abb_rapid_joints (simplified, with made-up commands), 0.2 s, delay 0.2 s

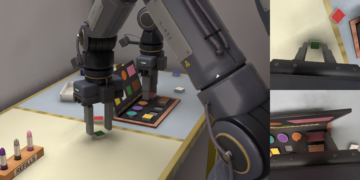R joints -12 34 -15 98 -15 49 1, 482 -225 829, 0 0 -100, 14 -99 0, 48. L joints -24 43 -2 94 -22 52 14, 470 49 828, 0 0 -100, -40 -92 0, 41. Torso joints 420. Camera -68 796 1259, 48 -81 -34, -86 -51 2
T_ROB_R: MoveAbsJ [-11.6,34.2,-15.2,98.2,-15.4,49.1,0.9], v10, fine, tool0;
T_ROB_R: g_MoveTo 47.5;
T_ROB_L: MoveAbsJ [-23.7,43.4,-1.8,94.4,-22.3,52.2,14.2], v10, fine, tool0;
T_ROB_L: g_MoveTo 40.7;
Set_torso [419.8];

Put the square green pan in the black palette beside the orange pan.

T_ROB_R: MoveAbsJ [-11.2,35.0,-15.2,98.4,-15.5,47.9,0.9], v20, fine, tool0;
T_ROB_R: g_MoveTo 43.6;
T_ROB_L: MoveAbsJ [-23.5,44.5,-2.1,94.9,-22.7,50.5,14.6], v30, fine, tool0;
T_ROB_L: g_MoveTo 33.7;
